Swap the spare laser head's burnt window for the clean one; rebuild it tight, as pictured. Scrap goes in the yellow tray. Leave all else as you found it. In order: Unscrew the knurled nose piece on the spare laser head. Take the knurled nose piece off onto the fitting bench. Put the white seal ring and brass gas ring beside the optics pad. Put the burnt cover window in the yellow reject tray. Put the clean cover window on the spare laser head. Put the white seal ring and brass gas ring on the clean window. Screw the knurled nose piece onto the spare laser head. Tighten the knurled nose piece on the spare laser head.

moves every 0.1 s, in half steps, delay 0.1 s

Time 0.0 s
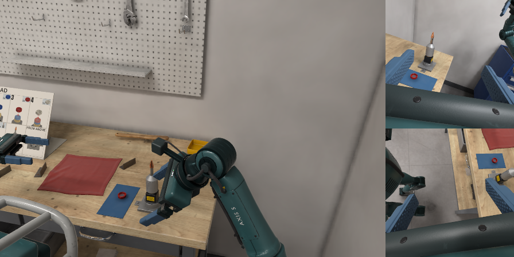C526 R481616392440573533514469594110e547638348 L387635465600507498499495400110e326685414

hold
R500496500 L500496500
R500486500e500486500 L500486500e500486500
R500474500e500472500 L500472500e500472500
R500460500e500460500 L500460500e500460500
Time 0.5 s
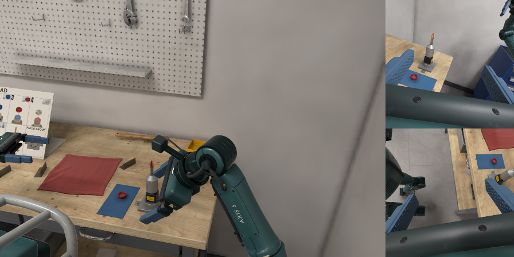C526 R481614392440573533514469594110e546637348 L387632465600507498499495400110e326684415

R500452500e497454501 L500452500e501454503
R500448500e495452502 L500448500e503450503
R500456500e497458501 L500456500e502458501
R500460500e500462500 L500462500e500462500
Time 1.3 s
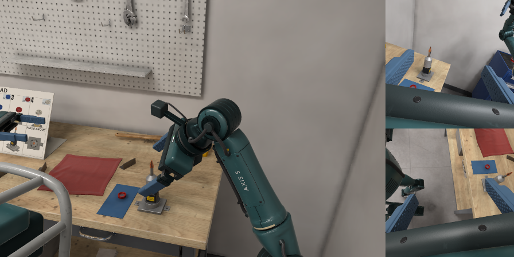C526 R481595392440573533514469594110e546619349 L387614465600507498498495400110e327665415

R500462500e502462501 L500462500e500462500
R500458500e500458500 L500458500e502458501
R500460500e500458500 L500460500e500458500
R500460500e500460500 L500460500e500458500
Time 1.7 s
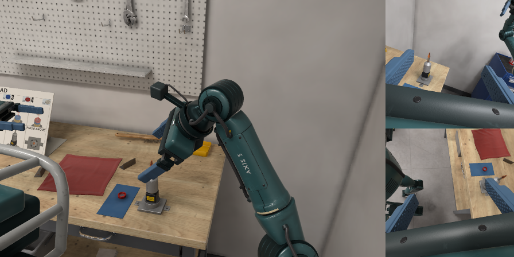C526 R481586392440573533514469594110e546611349 L387605465600507498499495400110e327657415

R500464500e503462499 L500464500e498462499
R500470500e506466496 L500470500e497468497
R500484500e504480495 L500484500e500482496
Le498492499
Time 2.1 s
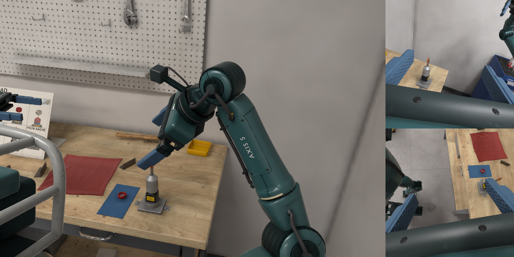C526 R481579392440573534514469594110e546602348 L387598465600507498499495400110e327649415

hold
hold
hold
hold
B503498500
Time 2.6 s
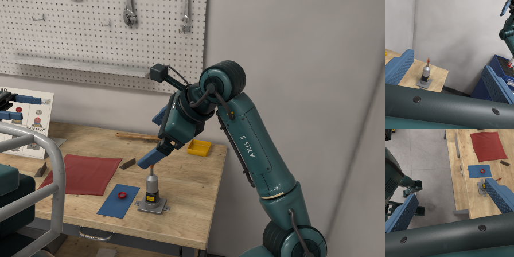C526 R481579392440573533514469594110e547602348 L387598465600507498499495400110e326648414

B511492500
B522483500
B532475500
B539471501
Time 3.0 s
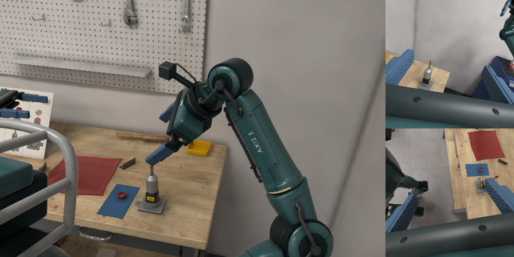C526 R486579396440573534514469594110e551602351 L392598470600507498499496400110e331648418

B542469501
B541470501
B536473500
B528479500
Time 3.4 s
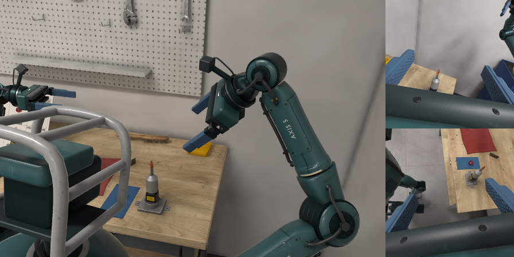C526 R504579410440573533514469594110e568602364 L410598483600507498499495400110e348648430

B518486500
hold
hold
hold
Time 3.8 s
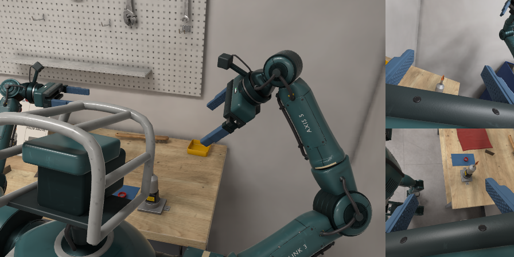C526 R511579415440573533514469594110e577602371 L417598488600508498499495400110e356648437

hold
hold
hold
hold
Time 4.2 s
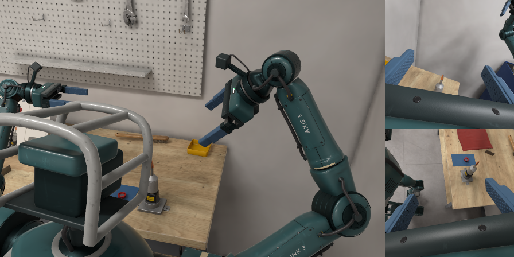C526 R510579415440573533514469594110e576602371 L416598488600507498499495400110e356648437

L512502499506498505500
L529506498517496512474
L554520498534496522500
L571536497550496535500
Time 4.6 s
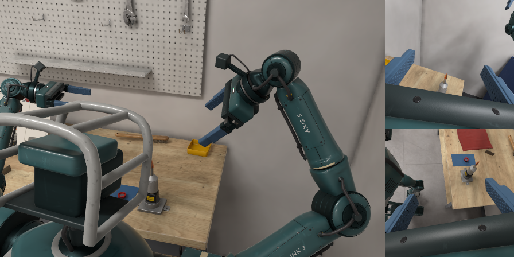C526 R510579415440573533514469594110e576602371 L420599487599513501501504400104e356647437

L579548496562500547500
L577550495568506554500
L571552497566514558500
L564552498561522560500
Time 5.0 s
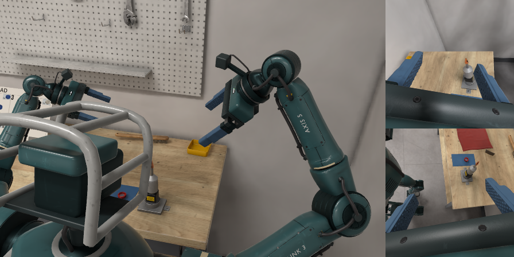C526 R510579415440573533514469594110e576602371 L437609486589544512489547413084e360644440

L561552496556530562500
L557552495551536562500
L553554493544544563500
L553554493535550564500e562448523
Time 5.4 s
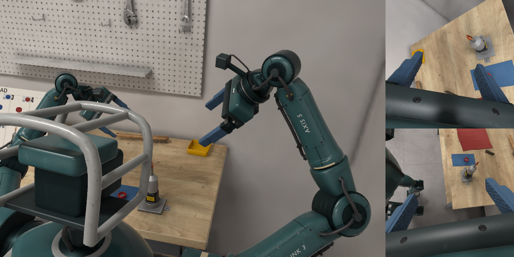C526 R510579415440573533514469594110e576602371 L450620485566573518445563445084e370637446

L552554492527556562500e559434515
L551558490521562562500e561430510
L550564491512564558500e567434506
L552568490504568554500e580432503
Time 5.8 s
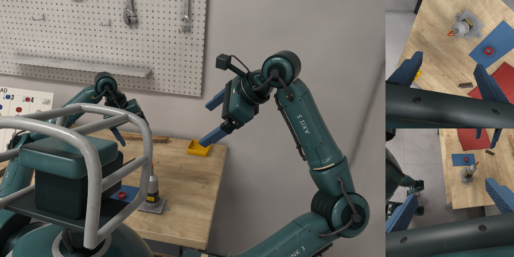C526 R510579415440573533514469594110e576602371 L461632483533594512407534489084e384624450

L548582491495566550500e586452499
L543590491492560542500e588476500
L531588494493538525500e556496501
L517580497496514509500
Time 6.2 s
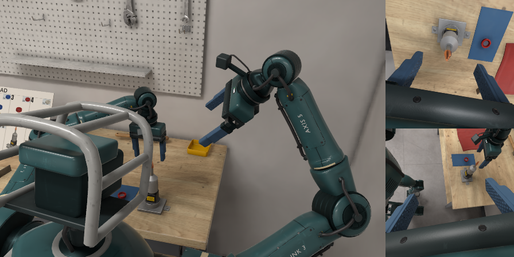C526 R510579415440573533514469594110e576602371 L471650481502600501405501533084e402614450

L504562500
L500542500
L500520500
hold
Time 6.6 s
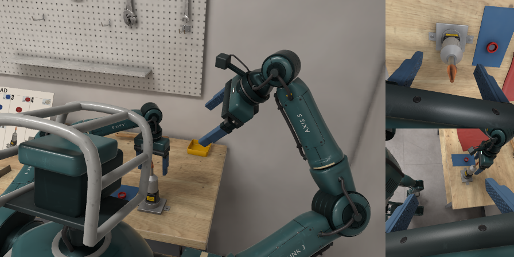C526 R510579415440573533514469594110e576602371 L472661481500600500406500535084e404618451

hold
hold
L499504502500508500470
L499512502500518500500
L497520501500534500500
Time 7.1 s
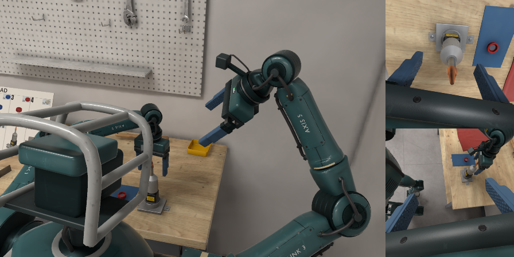C526 R510579415440573533514469594110e576602371 L472662481500600500407500537084e403619451

L497526501502546501500
L499526502502546501500
L499524502500538500500
L500520500500520500500
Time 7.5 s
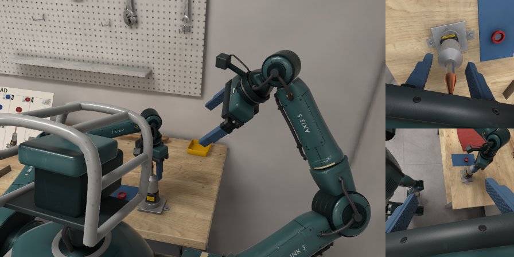C526 R510579415440573533514469594110e576602371 L471667481500600500422500562054e403621452

L500518500500506500476
hold
hold
L500500500500500500500
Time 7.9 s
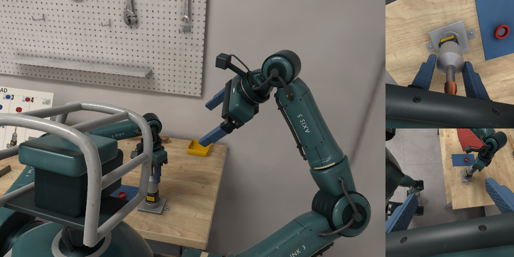C526 R510579415440573533514469594110e576602371 L471670481500600500428500569042e402623452

L500500500500496500500
L500500500500476500500
L500500500500448500500
L500500500500414500500
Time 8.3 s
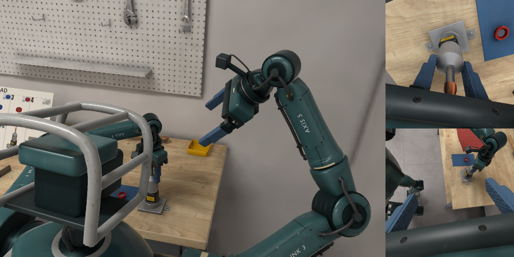C526 R510579415440573533514469594110e576602371 L471670481500600500423500564041e402623452

L500500500500390500500
L501500498500380500500
L501500498498380499500
L503500499498380499500e501488498
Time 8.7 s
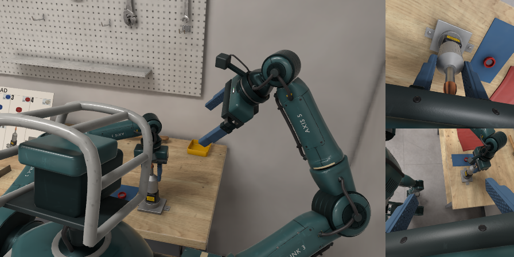C526 R510579415440573533514469594110e576602371 L471670482499600500400499496041e402623452

L503500499498380499500
L503500499500378500500
L503500499500378500500
L504500500500378500500
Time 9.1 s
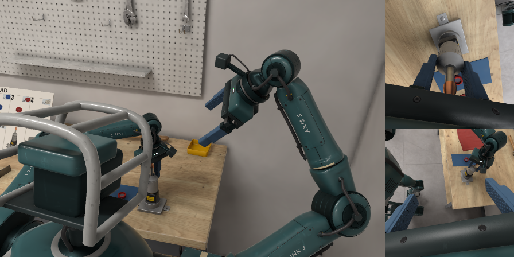C526 R510579415440573533514469594110e576602371 L471670481499600500440500420041e402621452

L504500500498380499500
L504500500499378497500
L505500502501378498500
L505500502500378500500
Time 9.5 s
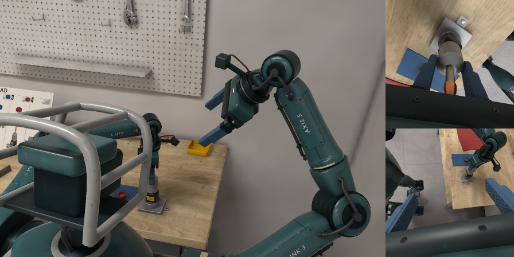C526 R510579415440573533514469594110e576602371 L471670481499600500524500403041e402620451

L505500502501380498500
L505500504501378498500
L505500504501378498500e502484496
L503500503501378498500
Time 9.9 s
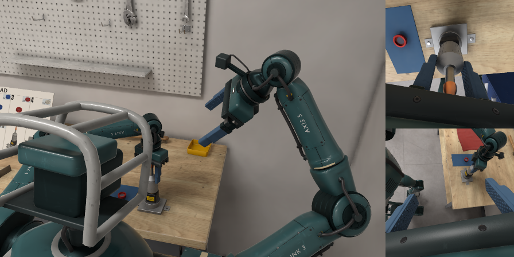C526 R510579415440573533514469594110e576602371 L471670481499600500591501458041e402618451

L503500503501378498500
L502500505501378498500
L502500505500378500500
L500500504500380500500
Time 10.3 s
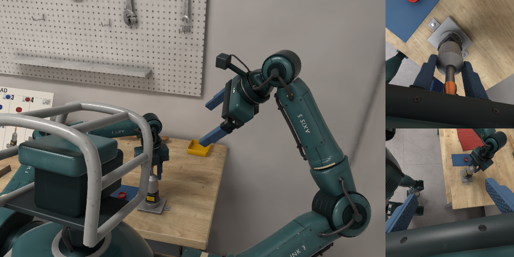C526 R510579415440573533514469594110e576602371 L471670481499600500589501545041e403615451

L500500504500384500500
L501500503500402500500
L499500502500434500510
L499500502500486500500
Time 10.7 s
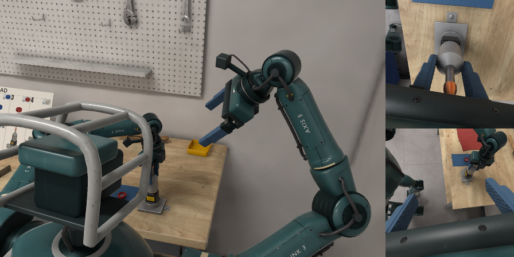C526 R510579415440573533514469594110e576602371 L471670481500600500529500596041e403614450

L499500502500538500500
L500500500500582500500
L500500500502608501500
L500500500502618501500
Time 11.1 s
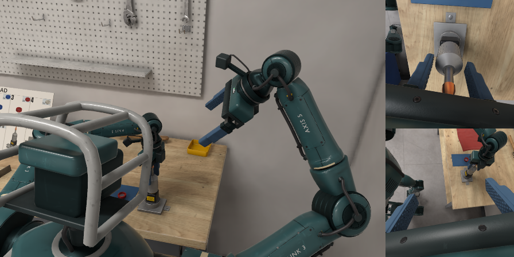C526 R510579415440573533514469594110e576602371 L471670481500600500546500589051e403614450

L500500500500622500500
L500500500500622500500
L500500500500622500500e500502500
L500500500500620500500
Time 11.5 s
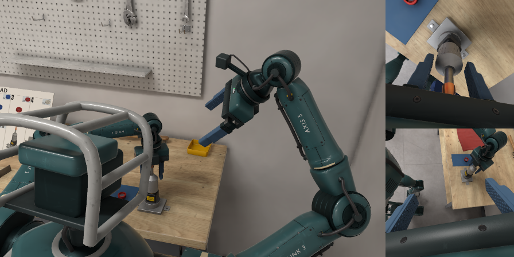C526 R510579415440573533514469594110e576602371 L471670481499600500598501521051e402617451

L500500500500620500500
L500500500501622498500
L500500500501622498500
L500500500500622500500
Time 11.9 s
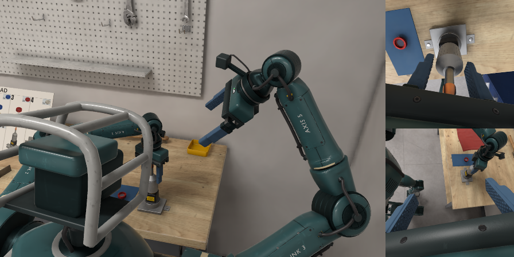C526 R510579415440573533514469594110e576602371 L471670481500600500578500437051e402618451

L500500500502622501500
L500500500500620500500
L500500500500620500500
L500500500500622500500
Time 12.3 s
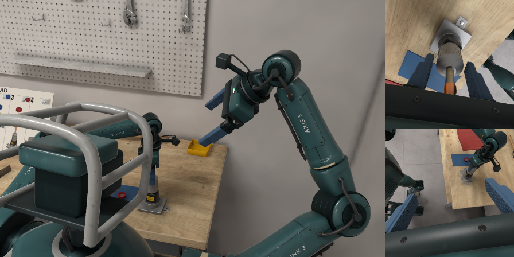C526 R510579415440573533514469594110e576602371 L471670481499600500500500400051e402620452

L500500500500622500500
L500500500500620500500e500500500
L500500500500620500500
L500500500500622500500
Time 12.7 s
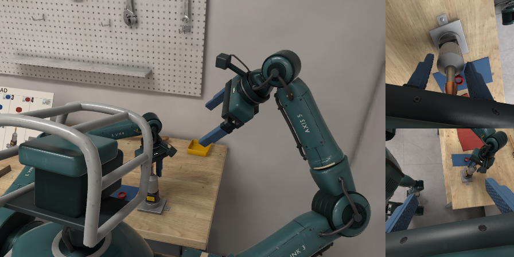C526 R510579415440573533514469594110e576602371 L471670481499600500422499437051e402622452

L500502500500622500500
L500500500500622500500
L500500500500618500500
L500500500501596498500
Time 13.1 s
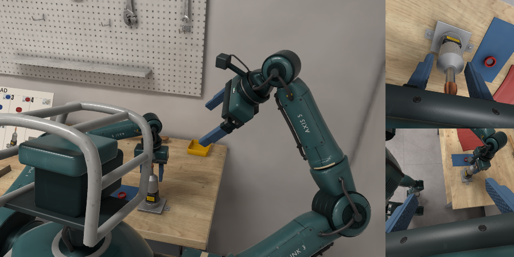C526 R510579415440573533514469594110e576602371 L471670481499600500402499522051e402623452

L500500500501570498500
L500500500500538500500
hold
hold
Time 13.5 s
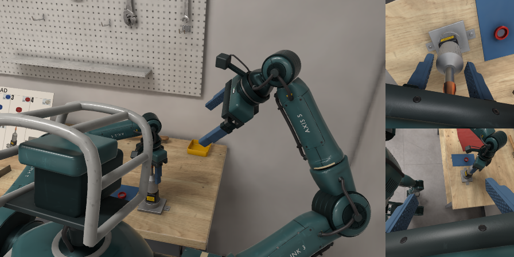C526 R510579415440573533514469594110e576602371 L471670481500600500427500569051e402624452

hold
L500500500500476500479
L500500500500446500500
L500500500500414500500
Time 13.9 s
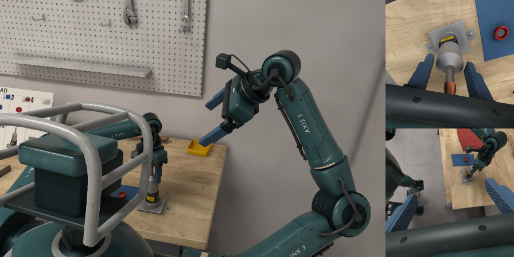C526 R510579415440573533514469594110e576602371 L471670481500600500423500564046e402624452

L501500498500392500500e503486499
L501500498500382500500
L501500498500378500500
L503500499500378500500
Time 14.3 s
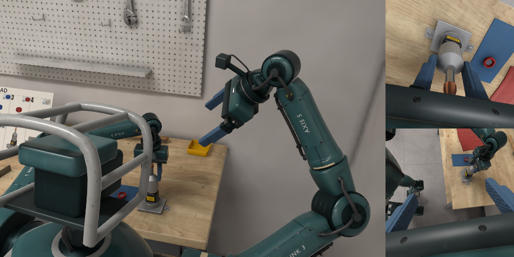C526 R510579415440573533514469594110e576602371 L471670481500600500400500497041e402622452

L503500499500380500500
L503500499500380500500
L503500499498378499500
L503500499498378499500
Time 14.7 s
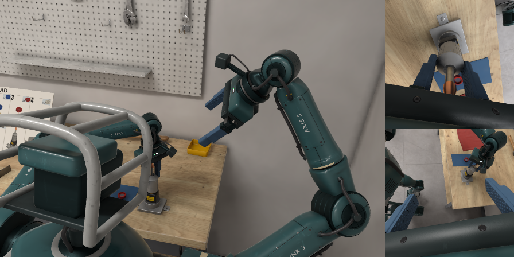C526 R510579415440573533514469594110e576602371 L471670481499600501439500420041e402621452

L504500500498378499500
L504500500498378499500
L504500500498378499500
L504500502498378499500
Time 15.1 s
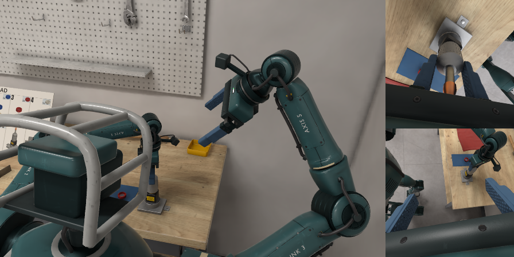C526 R510579415440573533514469594110e576602371 L471670481499600500525501403041e402620451

L504500502499378497500
L504500502501378498500
L504500502501378498500e501486498
L503500503501378498500
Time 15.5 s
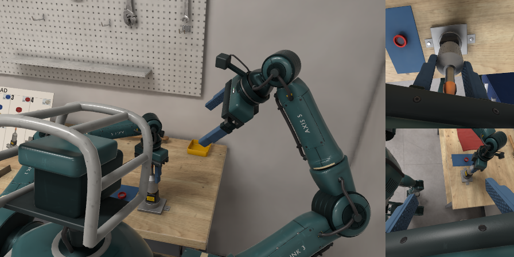C526 R510579415440573533514469594110e576602371 L471670481499600500591501458041e402618451

L503500503501380498500
L503500503501378498500
L501500503501380498500
L501500503501380498500
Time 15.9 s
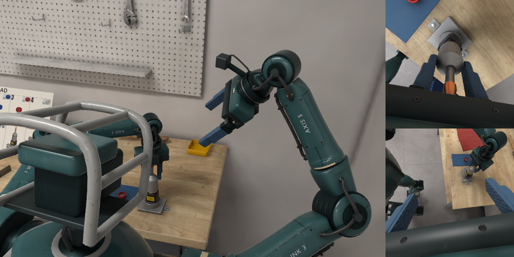C526 R510579415440573533514469594110e577602371 L471670481499600500589501545041e403616451

L501500503500382500500
L501500503500404500500
L499500502500434500510
L499500502500486500500
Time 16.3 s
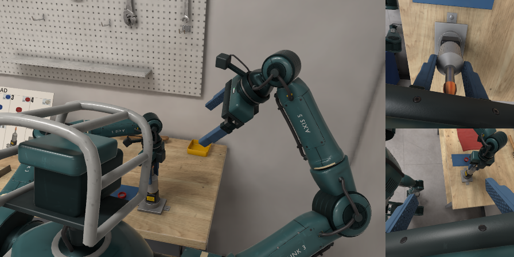C526 R510579415440573533514469594110e577602371 L471670481499600500528500596041e403614450

L500500500500538500500
L501500498500582500500e500502500
L500500500500608500500
L500500500501618498500
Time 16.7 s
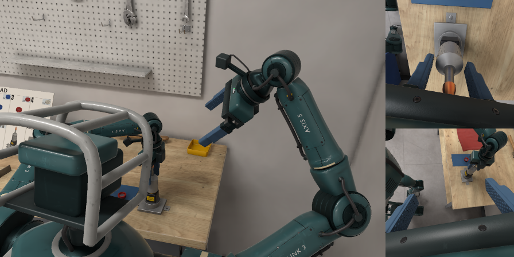C526 R510579415440573533514469594110e576602371 L471670481499600500546501589051e403614450

L500500500501620498500
L500500500502620501500
L500500500502622501500
L502500501500622500500
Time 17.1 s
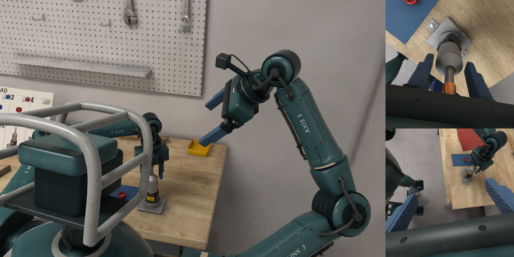C526 R510579415440573533514469594110e576602371 L471670481499600500598500522051e402616451

L500500500500620500500
L500500500500620500500
L500500500500622500500
L500500500500622500500e500502500
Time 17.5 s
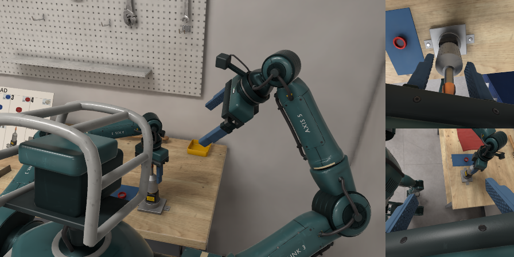C526 R510579415440573533514469594110e576602371 L471670481499600500578500438051e402619451

L500500500500622500500
L500500500500622500500
L500500500500620500500
L500500500500622500500
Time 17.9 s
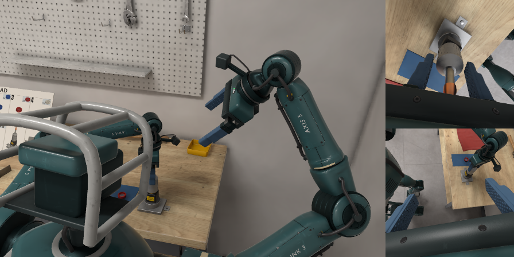C526 R510579415440573533514469594110e576602371 L471670481499600500500500400051e403620451

L500500500500616500500
L500500500501596498500
L500500500501566498479
L500500500500514500500
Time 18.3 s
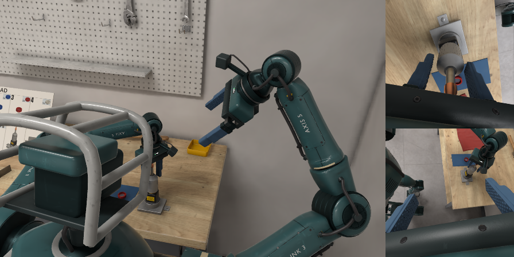C526 R510579415440573533514469594110e576602371 L471670481500600500427500432051e402622452

L500502500499462502500
L502500501500418500500
L502500501500390500500e499488497
L502500501500378500500
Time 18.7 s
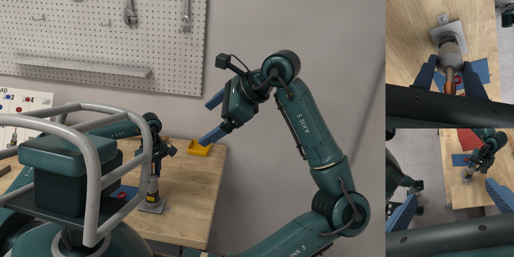C526 R510579415440573533514469594110e576602371 L471670481499600500440500420041e402622452

L502500501500378500500
L502500501500378500500
L502500501500378500500
L502500501500378500500
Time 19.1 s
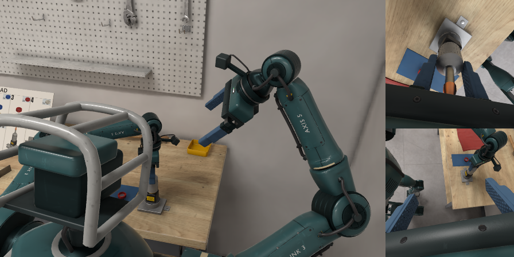C526 R510579415440573533514469594110e576602371 L471670481499600500525500403041e402619451

L502500501500378500500
L502500501500378500500
L502500501500378500500
L502500501500380500500e502484496
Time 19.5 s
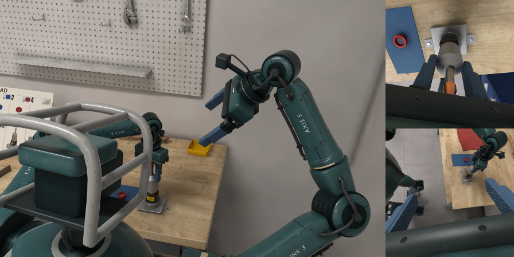C526 R510579415440573533514469594110e576602371 L471670481499600500591501459041e402618451

L502500501500380500500
L502500501500380500500
L502500501500378500500
L502500501500378500500
